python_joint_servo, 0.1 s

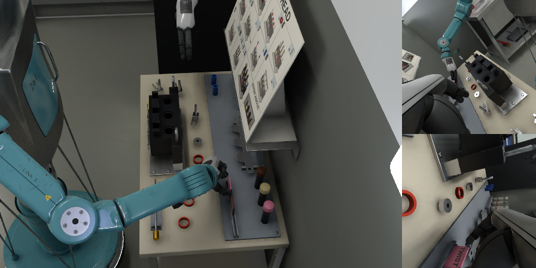R joints 45 32 -49 71 79 -42 -91, 596 -178 51, 58 -1 -82, 1 100 0, 29, tips 15 16 124, 15 77 125, 6 43 74. L joints 68 44 -54 79 100 -84 -62, 509 227 217, 0 0 -100, 0 100 0, 96, tips 15 12 123, 21 -106 124, 4 -106 125. Torso joints 359. Base. Camera 447 -846 1075, 7 64 -77, 100 -9 2
right.servo_j([0.789, 0.557, -0.854, 1.239, 1.376, -0.739, -1.580])
right.gripper.move(0.029)
right.move_thumb(0.015, 0.016, 0.124)
right.move_index(0.015, 0.077, 0.125)
right.move_middle(0.006, 0.043, 0.074)
left.servo_j([1.189, 0.764, -0.949, 1.383, 1.752, -1.463, -1.074])
left.gripper.move(0.096)
left.move_thumb(0.015, 0.012, 0.123)
left.move_index(0.021, -0.106, 0.124)
left.move_middle(0.004, -0.106, 0.125)
torso.move(0.359)
base.move(0.000, 0.000, 0.000)

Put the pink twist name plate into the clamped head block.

right.servo_j([0.792, 0.540, -0.852, 1.203, 1.389, -0.737, -1.611])
right.gripper.move(0.030)
